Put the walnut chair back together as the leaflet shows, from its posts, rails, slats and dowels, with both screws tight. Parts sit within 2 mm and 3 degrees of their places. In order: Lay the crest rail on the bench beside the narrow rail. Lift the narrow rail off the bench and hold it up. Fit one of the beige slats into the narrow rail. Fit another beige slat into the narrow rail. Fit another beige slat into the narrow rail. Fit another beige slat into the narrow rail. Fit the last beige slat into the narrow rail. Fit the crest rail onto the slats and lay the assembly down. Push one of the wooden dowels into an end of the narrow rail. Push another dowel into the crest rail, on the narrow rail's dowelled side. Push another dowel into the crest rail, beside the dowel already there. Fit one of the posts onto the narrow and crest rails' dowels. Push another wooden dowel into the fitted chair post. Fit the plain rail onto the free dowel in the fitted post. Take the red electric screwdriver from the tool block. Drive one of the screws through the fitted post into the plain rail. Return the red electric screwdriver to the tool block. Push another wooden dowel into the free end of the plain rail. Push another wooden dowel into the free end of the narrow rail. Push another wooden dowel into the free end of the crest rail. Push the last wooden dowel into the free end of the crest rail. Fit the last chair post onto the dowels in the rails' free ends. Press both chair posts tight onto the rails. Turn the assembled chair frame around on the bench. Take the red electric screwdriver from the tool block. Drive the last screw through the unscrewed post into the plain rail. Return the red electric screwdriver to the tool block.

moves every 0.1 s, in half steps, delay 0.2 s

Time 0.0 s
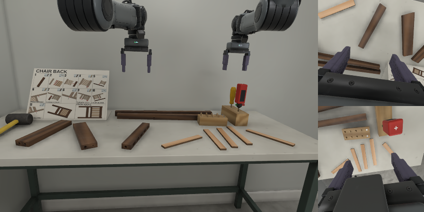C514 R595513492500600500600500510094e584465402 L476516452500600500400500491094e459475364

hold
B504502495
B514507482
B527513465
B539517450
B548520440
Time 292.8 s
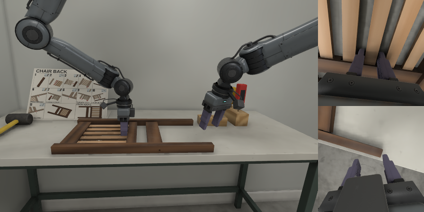C514 R550560418485596524585500552062e621465358 L463587448500600500491500600033e395484419

R565466581501512502500 L519440531496528495500
R566466580501512502500 L533450551495544494500
R568466582500514500500 L541476563493558492500
R566466583500514500500 L544496570492564491500
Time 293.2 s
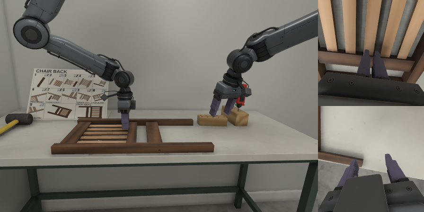C514 R564553435488596527590500543066e625460365 L465577451502600499501501600004e395484418

R565466581503512500500 L544500573492566491500
R568466579503512500500e507484539 L544498570491566492500
R568466579500512500500e505484546 L546498569491566492500
R566466580500514500500e501488547 L546498572492566491500
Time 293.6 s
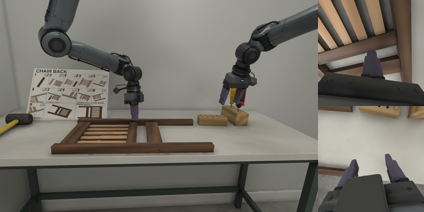C514 R579545453490595529594500534066e627458372 L475574466507599492546504589000e406489433

R565466581502514499500e498488547 L543500571492566491500
R566468580503512500500 L543500568492566491500e569472599
R566466580501512502500 L543498571492564491500e572462596
R565466579500514500500 L537512568493556492500
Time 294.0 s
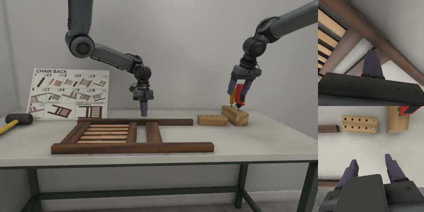C514 R594538470493595530597500524066e627455383 L484574481506598482584505555000e421488453

R562468576502512499500 L534540555495544494500
R556472565502510499500 L522554534496528495500
R547476555502510499500 L509552513500512497500
R528486536 L498538501
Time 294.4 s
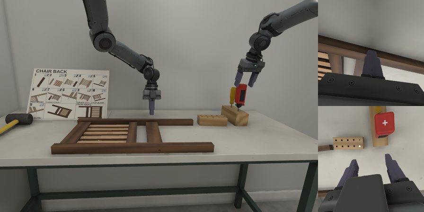C514 R608530488495595532599500515066e625452394 L493578496503597475599501515000e439481470

R512496514500502500500 L496520495
hold
R500498500
hold
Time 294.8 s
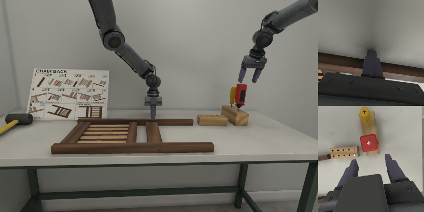C514 R615527496497595532599500511066e624450401 L494586497503597474600500510000e447480471

R501512507
R499532520
R495550531
R494562539500502500500
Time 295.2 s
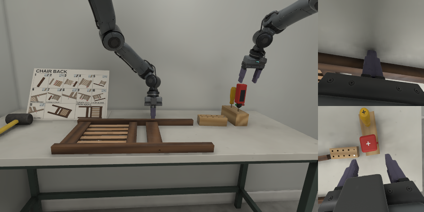C514 R616528497497595532599500510066e623450402 L494586497503597475600500510000e446480471

R496564535
R497558527
R499552520
R499544517
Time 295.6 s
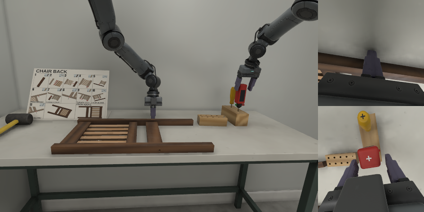C514 R615540504497595532600500510066e616454410 L494586497503597475599500510000e446480471

R499532511
hold
hold
hold
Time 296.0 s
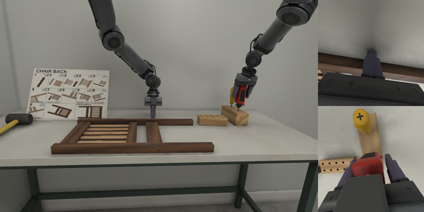C514 R614550508497595532600500510066e609457417 L494586497503597475599500510000e446480471

R500500500500500500460
R500500500500500500460
R500500500500500500460
R500500500500500500460
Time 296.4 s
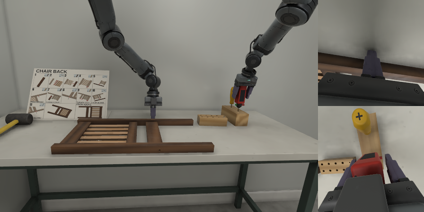C514 R615550508497595532600500510065e609457417 L494586497503597475599500510000e446480471

R500500500500500500460
R500500500500500500490
R500500500500500500490
R500500500500500500490
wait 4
R500476500
R500450500
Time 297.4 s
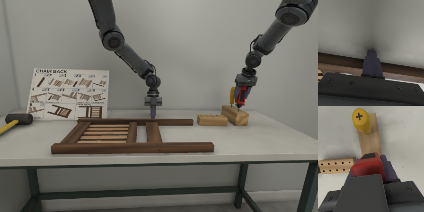C514 R614550508497595532600500510046e609457417 L494586497503597475599500510000e446480471

R501432502
R498426501e529472485
R488422495e531472484
R471426485e529480478
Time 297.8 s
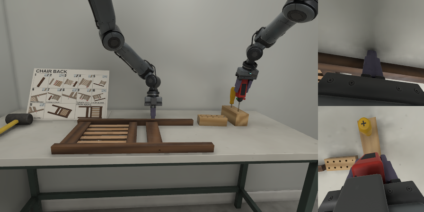C514 R614540508497595532600500510046e613454414 L494586497503597474599500510000e446480471

R444454472
R421486457
R410502451
R418506457
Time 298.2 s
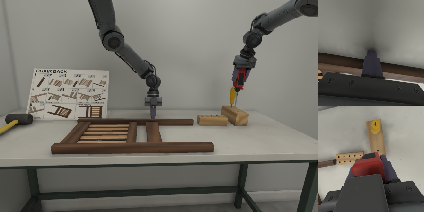C514 R605527503497595532600500510046e619451409 L495586497503597475599500510000e446480471

R450522472
R480534489
R495524497
hold
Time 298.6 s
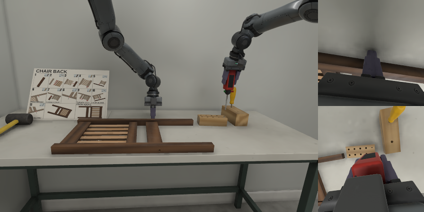C514 R591531495497595532600500510046e619456404 L494586497503597474599500510000e446480471

R501500502
hold
R500500500
R500510500
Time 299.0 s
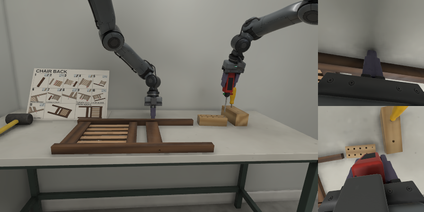C514 R591533495497595532600500510046e618457403 L494586497503597475599500510000e446480471

R500522500
R500520500
R502510499
R501504502
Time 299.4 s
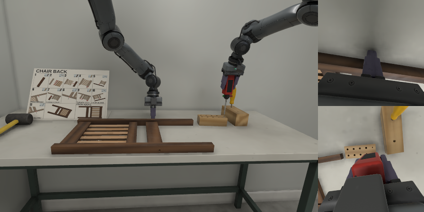C514 R591537495497595532600500510046e617458403 L494586497503597475599500510000e446480471

R501506502
R500508500
R500508497
hold
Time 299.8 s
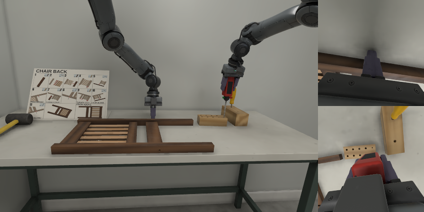C514 R591539495497595532600500510046e617459403 L494586497503597475599500510000e446480471

R500502497500500500500
R499494498
R500482500
R501466502
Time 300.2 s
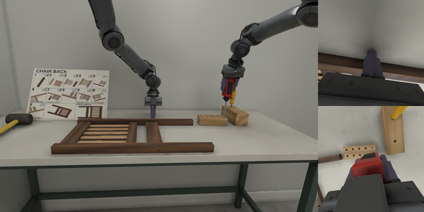C514 R591539495497595532600500510046e617459403 L494586497503597475599500510000e446480471

R501458502
R501454502
R500452503e511478506
R500454500e511478506
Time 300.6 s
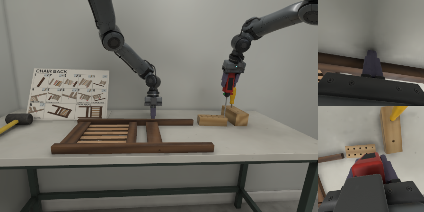C514 R591532495497595532600500510046e618458403 L494586497503597475599500510000e446480471

R500458500
R500474500
hold
hold
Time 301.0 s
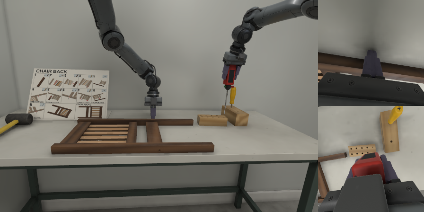C514 R591523495497595532600500510046e620454404 L494586497503597474599500510000e446480471

hold
hold
R501498502
hold
R501498502
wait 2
R480498480504512507500
R459496459509524516500
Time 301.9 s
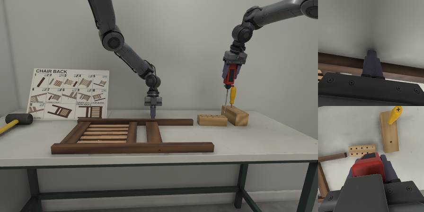C514 R591523495497595532600500510046e620453404 L494586497503597475599500510000e446480471

R442498439510534523500
R433498428511542528500
R428498425512546529500
R428498422513546531500
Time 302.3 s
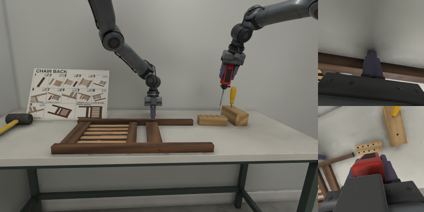C514 R583522487493592538599511494046e622457395 L494586497503597474599500510000e446480471

R429496424513544531500e504516412
R430496425513544528500e499512413
R430496428513544528500e492514414
R432496430513542528500
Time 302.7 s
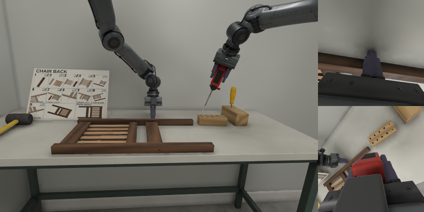C514 R567522470488586550586534462046e623463376 L494586497503597474599500510000e446480471

R442498439511536525500e477518415
R454496450510528521500e464524418
R459496456508526519500e451534421
R458498454508528519500e432544421
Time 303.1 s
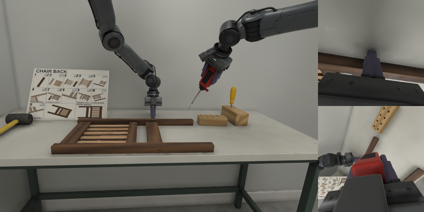C514 R553522455489578561562553443046e620466357 L494586497503597474599500510000e446480471

R457504447510530521500e411546415
R458508441510532521500e407538419
R455516433511534525500
R453526424512536532500
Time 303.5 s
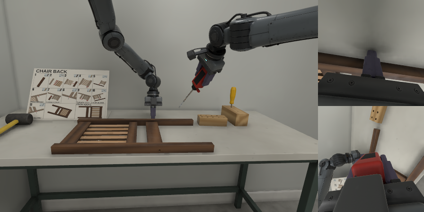C514 R543522444491573568539565435046e606475339 L494586497503597474599500510000e446480471

R454538418512534535500
R459548419511530538500
R466554421511526538500
R471558420511522538500
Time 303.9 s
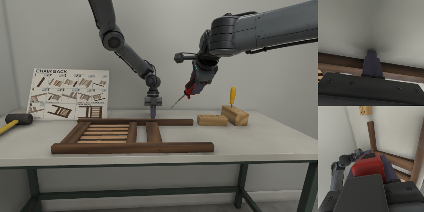C514 R533527428494566575505575435046e592475324 L494586497503597474599500510000e446480471

R472562418511520538500e492486478
R473562420510520539500
R473560423510522539500
R473560420510522539500
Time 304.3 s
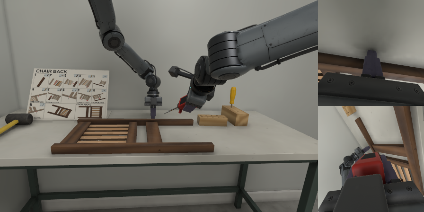C514 R526540410490556582472577444046e590470316 L494586497503597474599500510000e446480471

R475562422510522539500
R476562423511522538500
R476560423511522538500
R475560422510522539500
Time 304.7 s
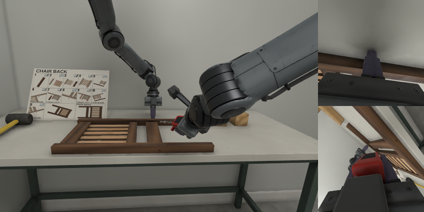C514 R521554393489546588441568457046e580471311 L494586497503597474599500510000e446480471

R476562423510522539500e377512492
R476564423510522539500e355508503
R477558425509520535500e365510521
R482550433508516530500e395520543
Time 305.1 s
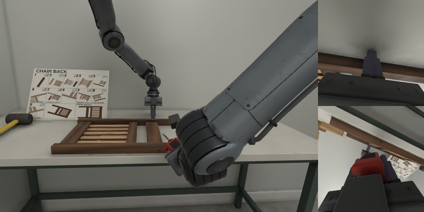C514 R516568376492535593417550474046e557474309 L495586497503597474599500510000e446480471

R487548448507514526500e428536567
R490546479504510517500e458546581
R494540511502506509500e484550580
R500526518e497532552
